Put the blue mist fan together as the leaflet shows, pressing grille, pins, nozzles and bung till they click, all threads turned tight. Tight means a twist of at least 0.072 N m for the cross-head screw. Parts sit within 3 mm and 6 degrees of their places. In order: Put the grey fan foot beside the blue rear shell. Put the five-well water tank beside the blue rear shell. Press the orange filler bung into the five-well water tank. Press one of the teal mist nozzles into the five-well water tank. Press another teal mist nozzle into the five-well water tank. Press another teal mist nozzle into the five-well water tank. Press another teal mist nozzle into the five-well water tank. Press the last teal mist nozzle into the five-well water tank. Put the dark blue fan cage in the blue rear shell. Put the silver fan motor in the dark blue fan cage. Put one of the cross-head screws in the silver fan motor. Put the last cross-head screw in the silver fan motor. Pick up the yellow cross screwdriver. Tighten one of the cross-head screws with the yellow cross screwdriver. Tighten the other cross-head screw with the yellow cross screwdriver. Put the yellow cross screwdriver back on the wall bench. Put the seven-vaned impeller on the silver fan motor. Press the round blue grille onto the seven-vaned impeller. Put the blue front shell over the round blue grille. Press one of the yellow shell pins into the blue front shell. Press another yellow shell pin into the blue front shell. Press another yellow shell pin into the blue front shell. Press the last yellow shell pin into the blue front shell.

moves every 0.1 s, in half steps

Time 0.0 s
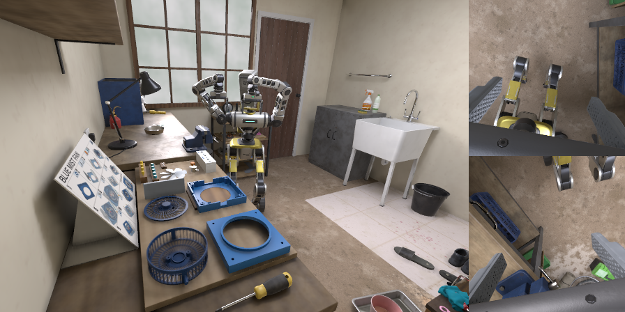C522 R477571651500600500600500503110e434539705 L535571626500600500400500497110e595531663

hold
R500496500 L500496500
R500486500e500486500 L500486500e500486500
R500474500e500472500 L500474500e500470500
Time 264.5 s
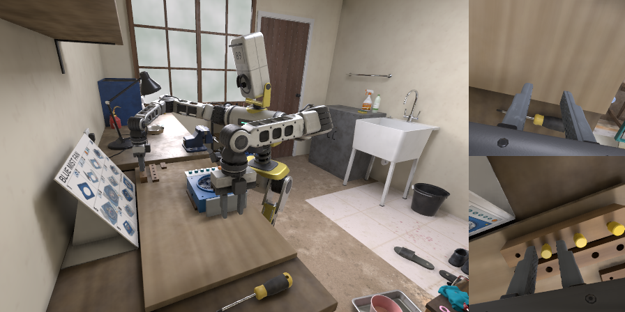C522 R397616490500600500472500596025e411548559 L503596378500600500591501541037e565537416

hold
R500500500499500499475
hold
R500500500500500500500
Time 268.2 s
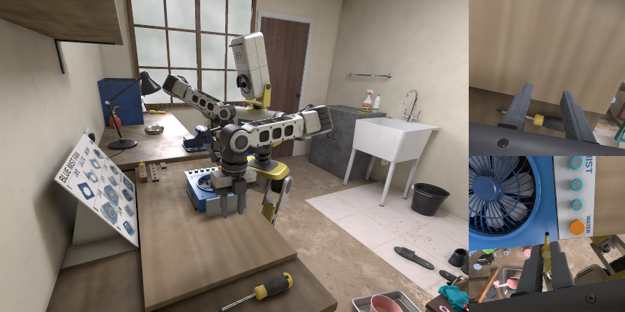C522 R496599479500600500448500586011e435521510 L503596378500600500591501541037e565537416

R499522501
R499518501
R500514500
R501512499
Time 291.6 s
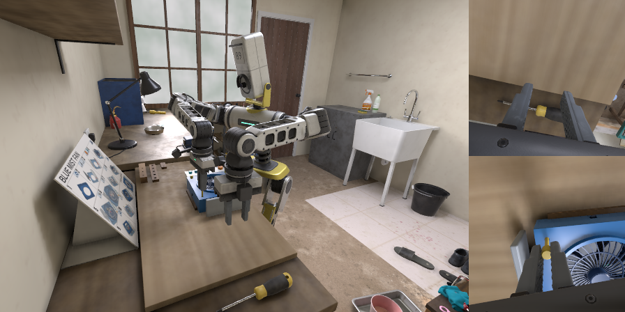C522 R476604427499600499448500586011e445538491 L506596371500600500591501541037e563539415

R500512500
R500520500
R500522500
R500522500
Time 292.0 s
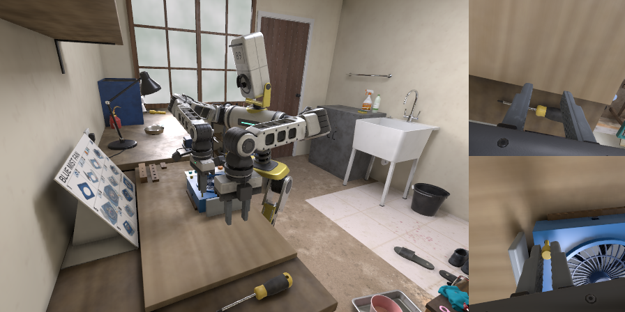C522 R476606427499600499448500586011e445540491 L506596371500600500591501541037e563539415

R500524500
R500524500
R500530500
R500530500
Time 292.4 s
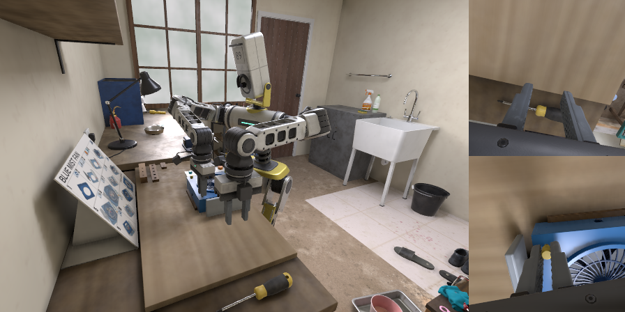C522 R476609427499600499448501586011e445542490 L506596371499600500591501541037e563539415

R500528500
R500526500501500501500
R500522500
R500516500
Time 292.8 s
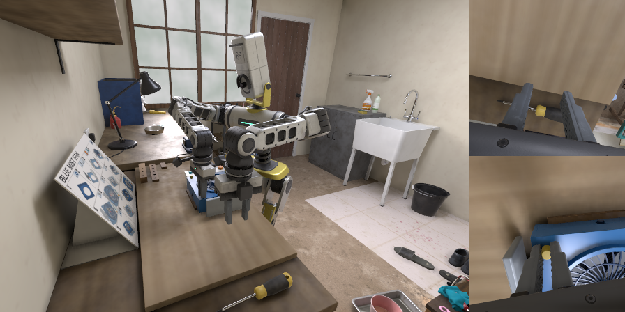C522 R476611427499600499448500586011e445542490 L506595372499600500591501541037e563539415

R500508500
R500502500
R500500500
hold
hold
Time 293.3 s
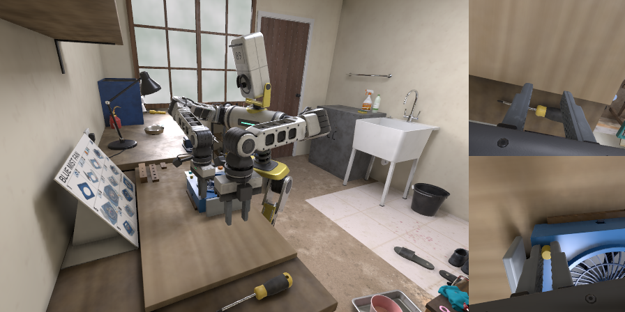C522 R476611427499600500448500586011e445542490 L506596371500600500591501541037e563539415

R500500500500500500514
hold
hold
hold
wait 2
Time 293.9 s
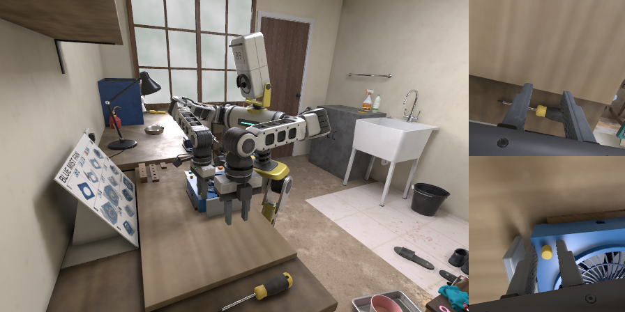C522 R476611427499600500448500586025e445542490 L506596371500600500591501541037e563539415

R500478500 L500490500
R500454500 L500480500
R500430500e506464508 L500474500
R500420500e510458509 L500478500
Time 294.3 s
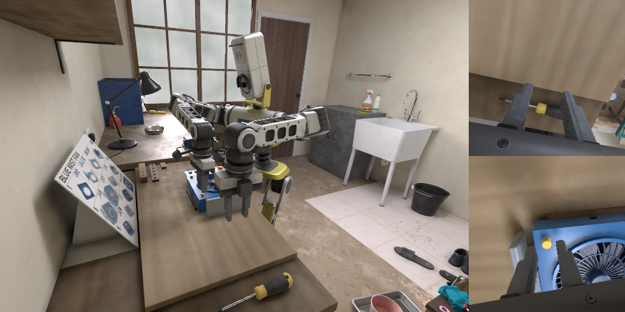C522 R476602427499600500448500586025e445538491 L506592371500600500591501541037e563537416

R500428500 L500488500
R500450500 L500496500
R500474500
hold
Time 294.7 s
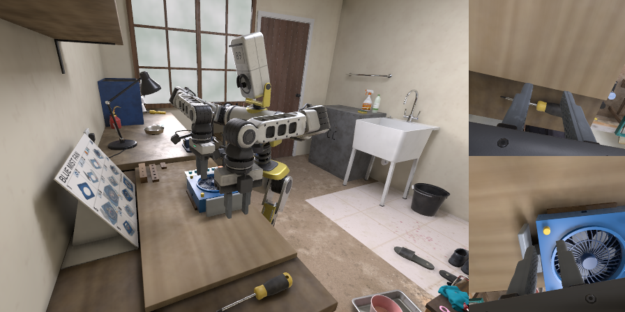C522 R476591427499600500448500586025e447532493 L506591371500600500591501541037e563537416

hold
hold
hold
hold
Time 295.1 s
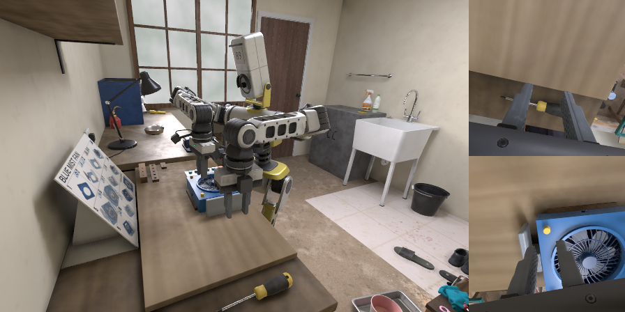C522 R476591427499600500448500586025e447532493 L506591371500600500591501541037e563537416

hold
hold
hold
hold
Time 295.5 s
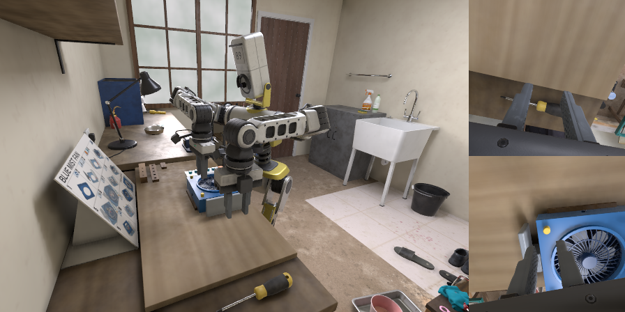C522 R476591427499600500448500586025e447532493 L506591371500600500591501541037e563537416

done
